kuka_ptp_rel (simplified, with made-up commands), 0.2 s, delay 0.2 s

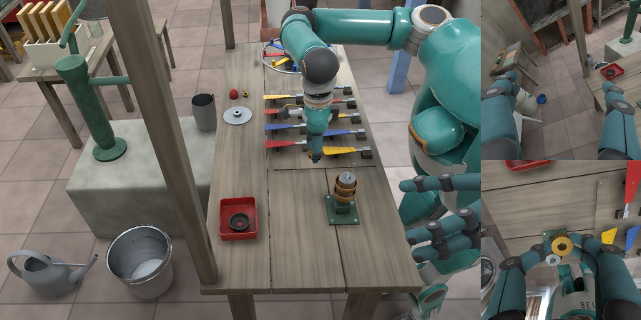R joints 99 48 -61 108 98 -100 -167, 418 -70 1018, -1 1 -100, -37 -93 0, 24, tips 0 -21 145, 12 20 147, -12 20 147. L joints 40 86 26 125 -94 75 -87, 462 300 1268, 84 -33 -42, -50 -77 -39, 126, tips 0 75 145, 12 -74 147, -12 -74 147. Torso joints 458. Camera 715 518 1657, -13 -69 -71, -96 27 -9

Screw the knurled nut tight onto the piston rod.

R: PTP_REL {A1 0.40, A2 -3.26, A3 -0.86, A4 2.50, A5 -0.58, A6 0.92, A7 2.48}
R: GRIP(9.4)
